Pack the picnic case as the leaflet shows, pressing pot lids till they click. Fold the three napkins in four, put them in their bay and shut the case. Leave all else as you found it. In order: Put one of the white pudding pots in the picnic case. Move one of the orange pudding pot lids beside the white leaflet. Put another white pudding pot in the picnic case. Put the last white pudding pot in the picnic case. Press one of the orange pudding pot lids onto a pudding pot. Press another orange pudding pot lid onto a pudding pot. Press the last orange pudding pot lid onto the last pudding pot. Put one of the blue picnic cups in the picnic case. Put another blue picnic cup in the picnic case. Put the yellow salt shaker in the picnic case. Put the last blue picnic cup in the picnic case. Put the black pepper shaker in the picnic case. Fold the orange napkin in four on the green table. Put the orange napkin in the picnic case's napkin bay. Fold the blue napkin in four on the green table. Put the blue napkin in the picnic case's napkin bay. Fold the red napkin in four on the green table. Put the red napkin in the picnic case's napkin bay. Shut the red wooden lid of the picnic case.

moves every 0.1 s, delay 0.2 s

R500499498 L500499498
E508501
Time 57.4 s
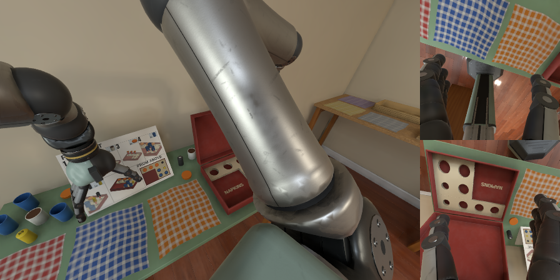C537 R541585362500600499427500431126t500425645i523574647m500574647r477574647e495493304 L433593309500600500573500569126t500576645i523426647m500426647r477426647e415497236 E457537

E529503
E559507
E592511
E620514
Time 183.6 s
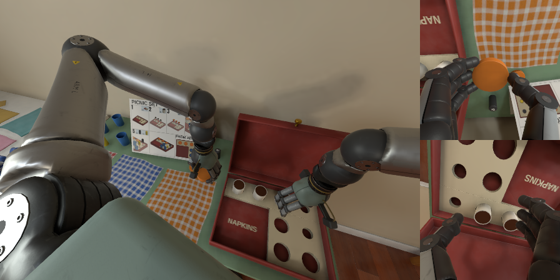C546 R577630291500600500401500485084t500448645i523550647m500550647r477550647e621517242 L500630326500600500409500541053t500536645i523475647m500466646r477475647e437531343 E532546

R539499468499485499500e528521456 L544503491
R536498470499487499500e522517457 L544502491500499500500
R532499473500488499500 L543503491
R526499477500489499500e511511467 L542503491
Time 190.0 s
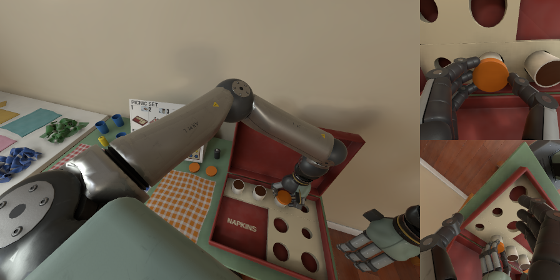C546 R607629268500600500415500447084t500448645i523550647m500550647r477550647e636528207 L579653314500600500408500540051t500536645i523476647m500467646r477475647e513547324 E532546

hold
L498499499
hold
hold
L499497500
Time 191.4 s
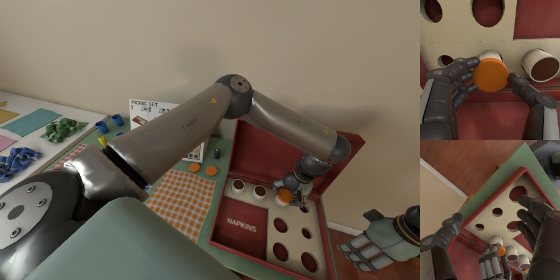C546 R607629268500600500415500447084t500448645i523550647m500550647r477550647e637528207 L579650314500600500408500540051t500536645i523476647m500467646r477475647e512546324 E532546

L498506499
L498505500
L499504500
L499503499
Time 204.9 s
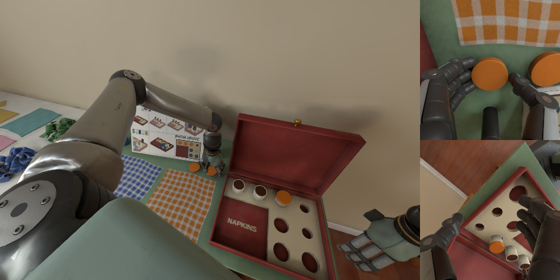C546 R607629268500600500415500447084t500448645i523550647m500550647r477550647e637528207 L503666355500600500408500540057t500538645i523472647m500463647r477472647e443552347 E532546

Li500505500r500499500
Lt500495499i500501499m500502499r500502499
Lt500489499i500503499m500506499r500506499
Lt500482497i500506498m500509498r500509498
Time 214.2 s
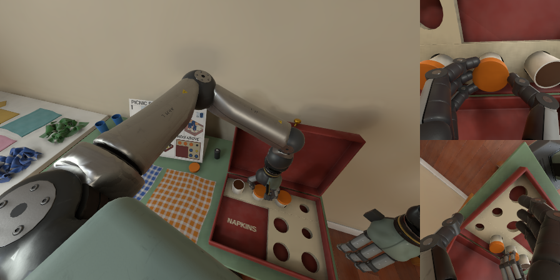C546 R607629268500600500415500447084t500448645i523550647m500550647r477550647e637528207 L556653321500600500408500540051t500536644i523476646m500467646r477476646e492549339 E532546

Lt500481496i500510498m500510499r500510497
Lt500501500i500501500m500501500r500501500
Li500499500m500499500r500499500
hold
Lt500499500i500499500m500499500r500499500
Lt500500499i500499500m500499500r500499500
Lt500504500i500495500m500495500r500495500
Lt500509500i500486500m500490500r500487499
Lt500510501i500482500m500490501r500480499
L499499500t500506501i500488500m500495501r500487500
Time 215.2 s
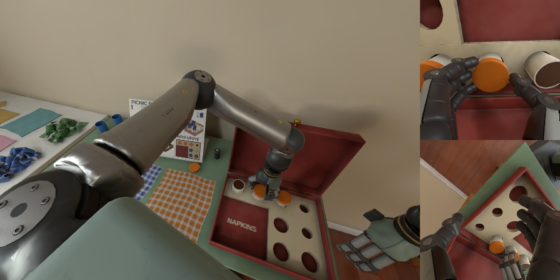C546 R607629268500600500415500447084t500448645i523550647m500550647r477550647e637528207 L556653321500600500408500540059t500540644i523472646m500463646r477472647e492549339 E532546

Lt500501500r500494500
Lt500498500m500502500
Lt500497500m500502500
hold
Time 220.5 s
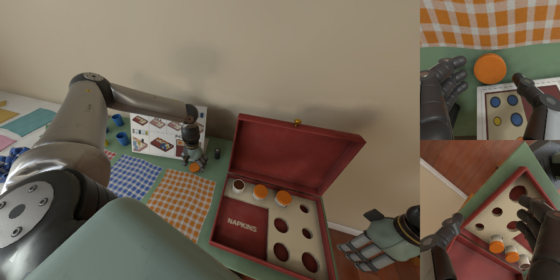C546 R607629268500600500415500447084t500448645i523550647m500550647r477550647e637529207 L481663360500600500408500540071t500545645i523456646m500457647r477457646e421553342 E532546

L499505499
L499501499
hold
hold
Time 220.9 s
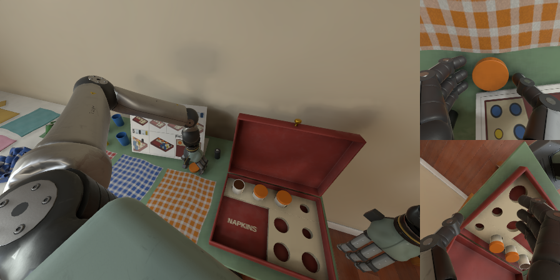C546 R607629268500600500415500447084t500448645i523550647m500550647r477550647e637528207 L481666360500600500408500540071t500545645i523456646m500457647r477457646e421554342 E532546

hold
Lt500498500i500502500m500502500r500502500
Lt500495500i500505500m500505500r500505500
hold
Lt500495500i500505500m500505500r500505500
Lt500495500i500505500m500505500r500505500
Lt500495500i500505500m500505500r500505500
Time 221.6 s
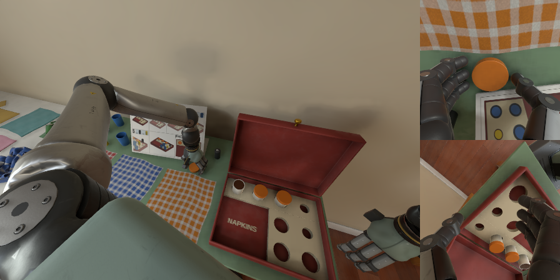C546 R607629268500600500415500447084t500448645i523550647m500550647r477550647e637528207 L481666360500600500408500540063t500542645i523460646m500461647r477461646e421554342 E532546

Lt500495500i500505500m500505500r500505500
Lt500495500i500505500m500505500r500505500
Lt500501500i500505500m500501500r500505500
Lt500501500i500505500r500505500
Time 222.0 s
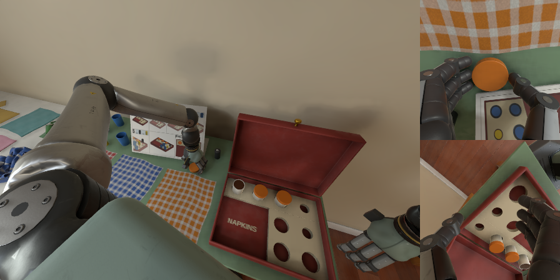C546 R607629268500600500415500447084t500448645i523550647m500550647r477550647e637528207 L481666360500600500408500540055t500537645i523466646m500465647r477466646e421554342 E532546

Li500505500r500505500
Li500504500r500505500
Li500505500r500505500
Li500504500r500505500
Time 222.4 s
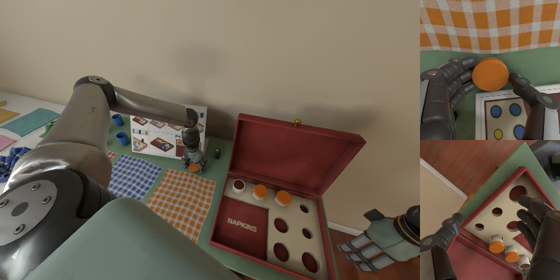C546 R607629268500600500415500447084t500448645i523550647m500550647r477550647e637528207 L481666360500600500408500540056t500538645i523471646m500465647r477471646e421554342 E532546

Li500504500r500499500
Li500504500r500499500
Li500499500r500501500
Lt500493499i500502499m500504499r500505499
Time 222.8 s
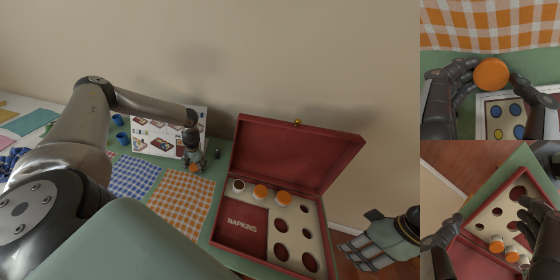C546 R607629268500600500415500447084t500448645i523550647m500550647r477550647e637528207 L481666360500600500408500540056t500539645i523475646m500465647r477473647e421554342 E532546

Lt500486498i500505499m500507499r500508499
Lt500482497i500509498m500509499r500509498
hold
Lt500483497i500509498m500510499r500510498
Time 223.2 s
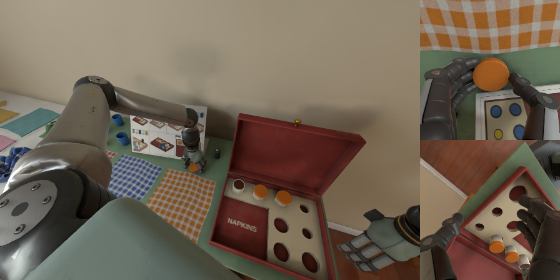C546 R607629268500600500415500447084t500448645i523550647m500550647r477550647e637528207 L481666360500600500408500540052t500537645i523476646m500467647r477475647e421554342 E532546

Lm500510498
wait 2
L500493499
L500486498
L500480498
L500476497
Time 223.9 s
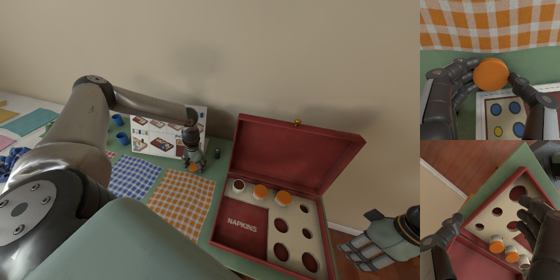C546 R607629268500600500415500447084t500448645i523550647m500550647r477550647e637528207 L481663360500600500408500540052t500537645i523476646m500467647r477475647e420553342 E532546

L502475493
L506476489
L512478484
L517480479e512489504
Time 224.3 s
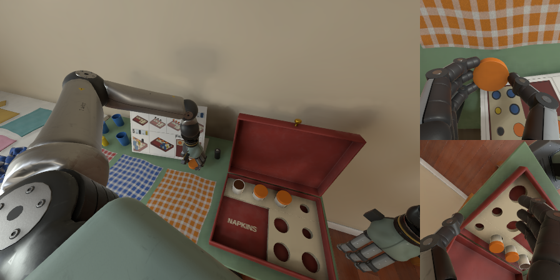C546 R607629268500600500415500447084t500448645i523550647m500550647r477550647e637528207 L483652356500600500408500540052t500537645i523476646m500467647r477475647e418549341 E532546

L520482476
L521483474
L521485473
L522485474
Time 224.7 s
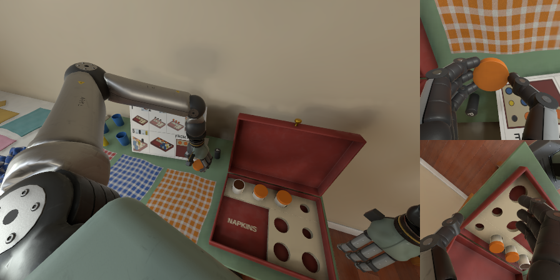C546 R607629268500600500415500447084t500448645i523550647m500550647r477550647e637528207 L491645347500600501408500540052t500537645i523476646m500467647r477475647e423545342 E532546

L526487476e529488507
L530490479e536483507
L537494481e545485506
L541498484e547493505
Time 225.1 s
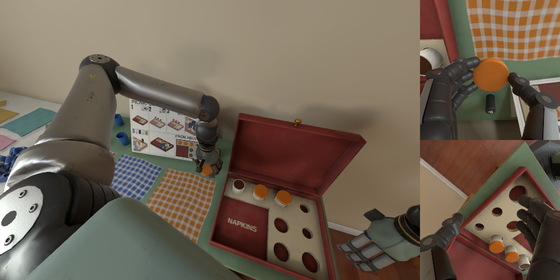C546 R607629268500600500415500447084t500448645i523550647m500550647r477550647e637528207 L503640337500600500408500540052t500537645i523476646m500467647r477475647e436540345 E532546

L541499486e546500503
L539499487e543501501
L532501489e537503499
L527503492e528503499
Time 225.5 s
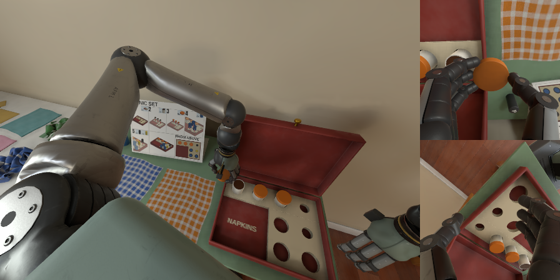C546 R607629268500600500415500447084t500448645i523550647m500550647r477550647e637528207 L522640330499600500408499540052t500537645i523476646m500467647r477475647e455538347 E532546

L522504494
L518505495
L514506497
L510505498
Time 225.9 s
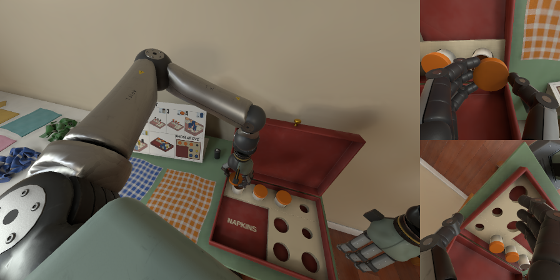C546 R607629268500600500415500447084t500448645i523550647m500550647r477550647e637528207 L531641328499600500408499540052t500537645i523476646m500467647r477475647e467540346 E532546

L505503499
hold
L498499499
hold
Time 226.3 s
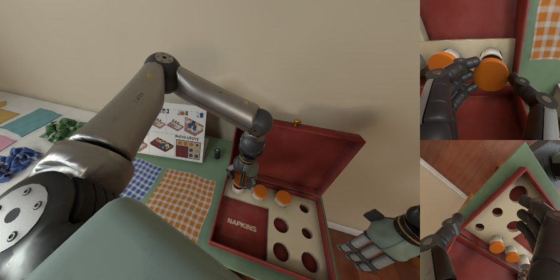C546 R607629268500600500415500447084t500448645i523550647m500550647r477550647e637528207 L534643328500600500408500540052t500537645i523476646m500467647r477475647e470541346 E532546

L499500500t500479495i500510497m500511498r500512496
L499504500t500468490i500516495m500517496r500518494
L498509500t500465487i500518494m500519495r500520493
L498511500t500464487m500520495
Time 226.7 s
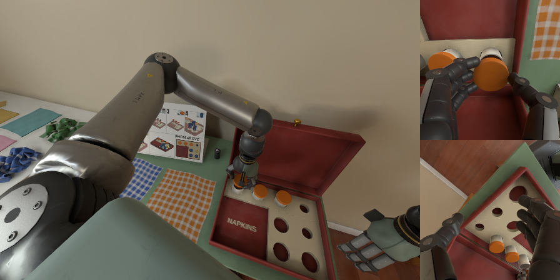C546 R607629268500600500415500447084t500448645i523550647m500550647r477550647e637528207 L534644328500600500408500540052t500536645i523477646m500467647r477475647e470541346 E532546

L498511500r500520493
L498509499r500521493
L498507499
L499506500
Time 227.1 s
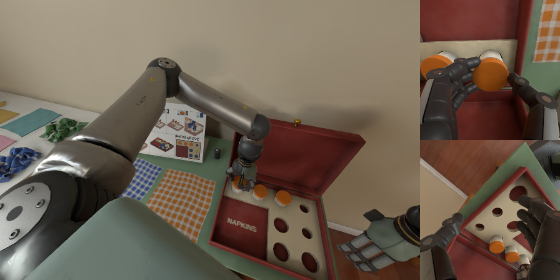C546 R607629268500600500415500447084t500448645i523550647m500550647r477550647e637528207 L534649328500600500408500540051t500536644i523477646m500467646r477475647e470545346 E532546

L499505500
L499504499
L499504499
L499504499
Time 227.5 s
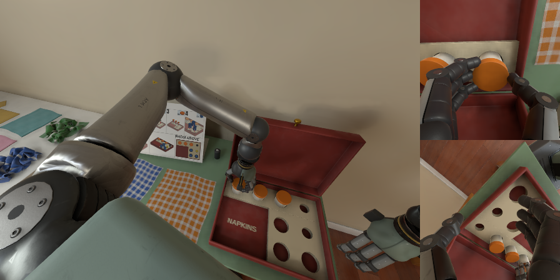C546 R607629268500600500415500447084t500448645i523550647m500550647r477550647e637528207 L534651328500600500408500540051t500536644i523477646m500467646r477475647e471546346 E532546

L499504499
L499504499
L498505499
L498506500
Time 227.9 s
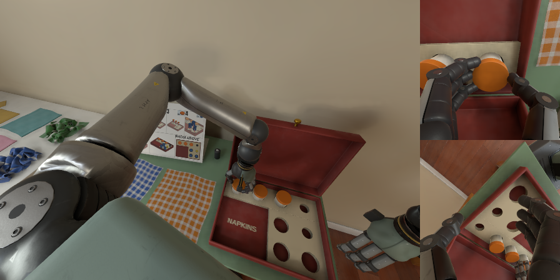C546 R607629268500600500415500447084t500448645i523550647m500550647r477550647e637528207 L534653328500600500408500540051t500536644i523478646m500467646r477475646e471547346 E532546

L498507500
L498509499e504502499
L498510499e505502499
L497510499r500519494e502507500
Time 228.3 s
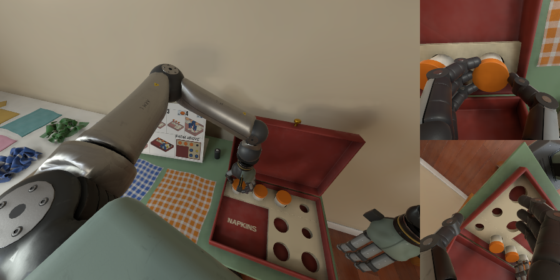C546 R607629268500600500415500447084t500448645i523550647m500550647r477550647e637528207 L534653328500600501408500540050t500536644i523478646m500468646r477476646e472547346 E532546

L497512499e503508500
Le503508500
hold
hold
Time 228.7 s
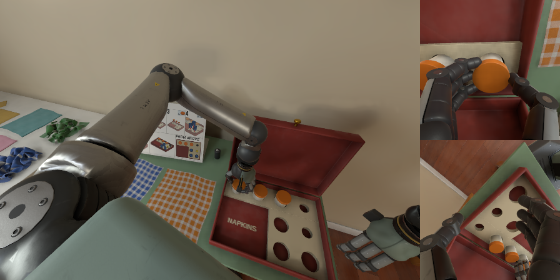C546 R607630268500600500415500447084t500448645i523550647m500550647r477550647e637529208 L534654329501600501408501540050t500536644i523479645m500468646r477476645e472548347 E532546

hold
L497509499
L497506499
L497503499
L497501500
L497499500
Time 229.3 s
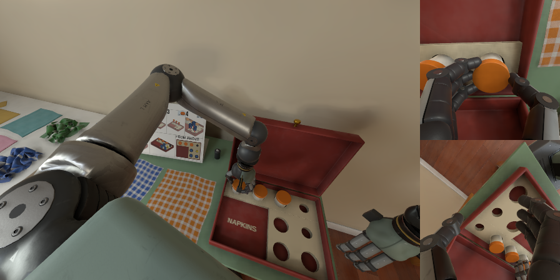C546 R607630268500600500415500447084t500448645i523550647m500550647r477550647e637529208 L534654328501600500408500540050t500536644i523479645m500468646r477476645e471548347 E532546

L498496499
L498494499
L499493500
L499493500
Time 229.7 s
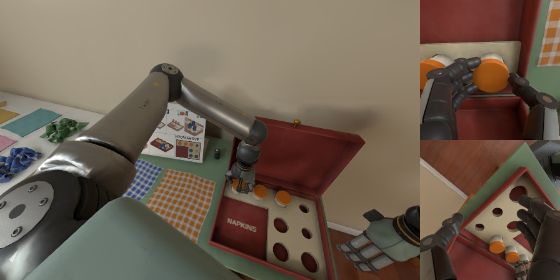C546 R607630268500600500415500447084t500448645i523550647m500550647r477550647e637529207 L534653328500600500408500540050t500536644i523478646m500468646r477475646e471547346 E532546

L499493499
hold
hold
L499499500
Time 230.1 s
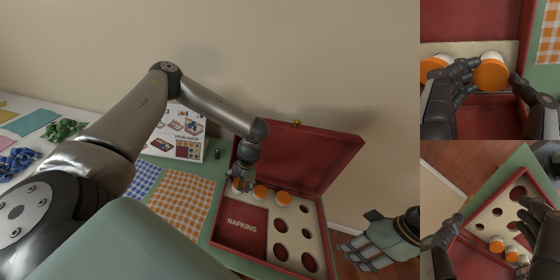C546 R607630268500600500415500447084t500448645i523550647m500550647r477550647e637529207 L534651328500600500408500540050t500536644i523478646m500468646r477475646e471546346 E532546

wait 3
L498499499
hold
L498499500
hold
hold
L500499499
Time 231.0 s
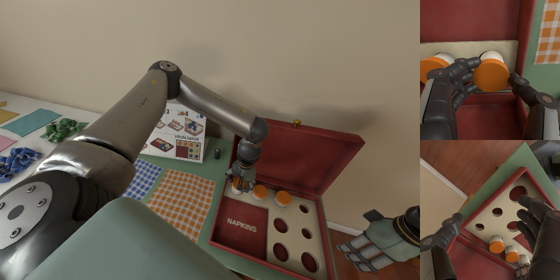C546 R607630268500600500415500447084t500448645i523550647m500550647r477550647e637529207 L534651328500600500408500540050t500536644i523478646m500468646r477475646e470546346 E532546

L500500500
L500501500
L500503499
L499504499
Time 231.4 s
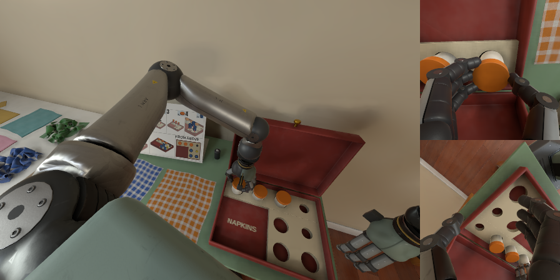C546 R607630268500600500415500447084t500448645i523550647m500550647r477550647e637529207 L534651328500600500408500540050t500536644i523478646m500468646r477475646e471546346 E532546

L499505500
L499504500
L499504500
hold
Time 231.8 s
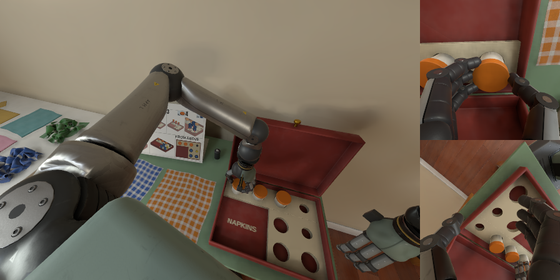C546 R607630268500600500415500447084t500448645i523550647m500550647r477550647e637529207 L534653328500600500408500540050t500536644i523478646m500468646r477475646e471548346 E532546

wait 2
Lt500473492i500513496m500515497r500515496
Lt500491498i500504499m500505499r500505499
L498501499t500501500i500499500m500499500r500499500
hold
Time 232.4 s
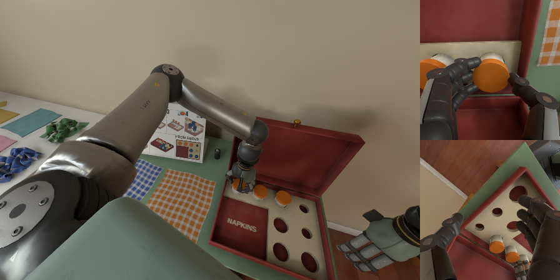C546 R607630268500600500415500447084t500448645i523550647m500550647r477550647e637529207 L534654328500600500408500540051t500536644i523478646m500468646r477475646e471548346 E532546

Li500499500m500499500r500499500
Lt500499500i500499500m500499500r500499500
Lt500502500i500497500m500497500r500497500
Lt500506500i500490500m500493500r500490500
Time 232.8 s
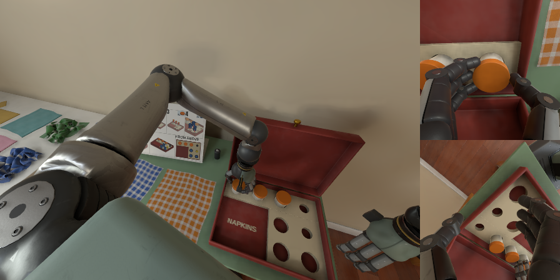C546 R607630268500600500415500447084t500448645i523550647m500550647r477550647e637529207 L534654328500600500408500540055t500538644i523476646m500466646r477473646e471548346 E532546

Lt500511500i500481500m500491500r500484500
Li500482500m500494500r500487500
Lt500504500i500489500
Lt500500501i500497500
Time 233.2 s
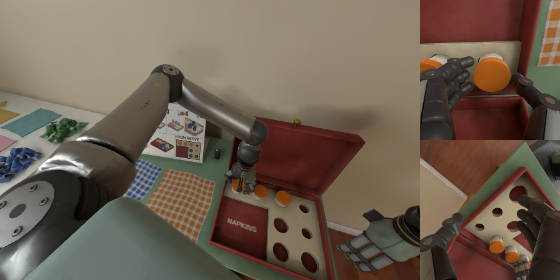C546 R607630268500600500415500447084t500448645i523550647m500550647r477550647e637529207 L534654328500600500408500540070t500546644i523461646m500458646r477461646e471548346 E532546

Lt500497500
Lt500497500
Lt500497500
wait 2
L499493500
L499487499
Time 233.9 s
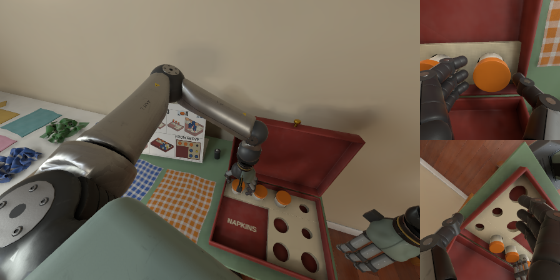C546 R607630268500600500415500447084t500448645i523550647m500550647r477550647e637529207 L534654328500600500408500540068t500544645i523458646m500458646r477458646e471548346 E532546

L498482499
L497479498500501500500e496484499
L495477498500504500500
L492477497500506500500
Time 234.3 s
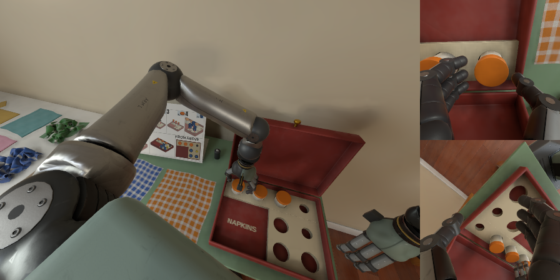C546 R607630268500600500415500447084t500448645i523550647m500550647r477550647e637529207 L534648328500600500408500540068t500544645i523458646m500458646r477458646e470543346 E532546

L489476497500510500500
L485477497500513500500
L484478497500515500500
L484479496499517500500e487479496
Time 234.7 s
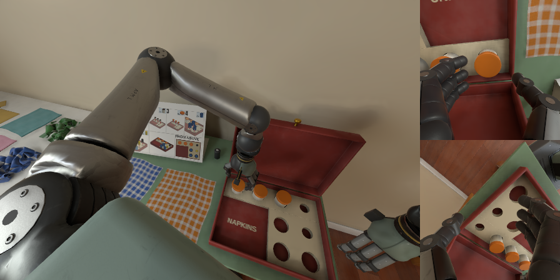C546 R607629268500600500415500447084t500448645i523550647m500550647r477550647e637528207 L530637327500600500414500551068t500544645i523458646m500458646r477458646e464536346 E532546

L487485497499517501500e492476495
L489491498500517501500e494484496
L489494498500517500500e492492498
L489494498500517500500
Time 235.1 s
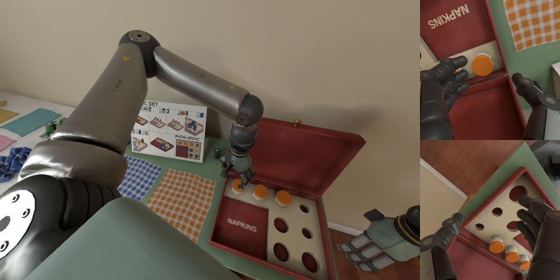C546 R607629268500600500415500447084t500448645i523550647m500550647r477550647e637528207 L524630326500600500429500571068t500544645i523458646m500458646r477458646e459527344 E532546

L489494498500517500500
L489494498499516500500
L490494498500516500500
L490495498500515500500
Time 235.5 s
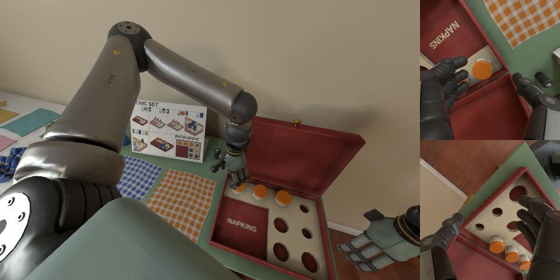C546 R607629268500600500415500447084t500448645i523550647m500550647r477550647e637528207 L520628325500600500450500587068t500544645i523458646m500458646r477458646e454525343 E532546

L492495498500512500500
L493496498500510500500
L495497499500508500500
L496498500500505500500
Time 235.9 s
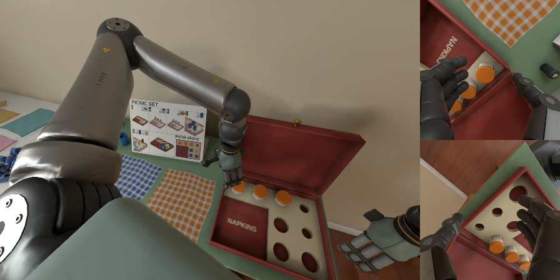C546 R607629268500600500415500447084t500448645i523550647m500550647r477550647e637528207 L516626324500600500469500595068t500544645i523458646m500458646r477458646e451524343 E532546

L497498499500503500500
L498499499
hold
hold
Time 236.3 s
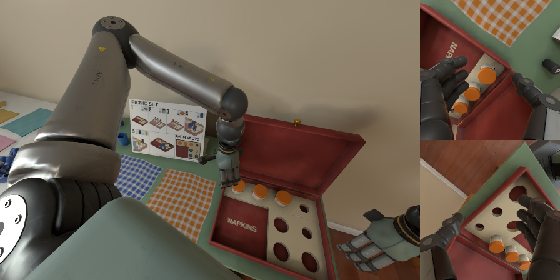C546 R607629268500600500415500447084t500448645i523550647m500550647r477550647e637528207 L515625324500600500477500597068t500544645i523458646m500458646r477458646e450524343 E532546

B500502500
B499509502
B497518504
B495528506
B493537507
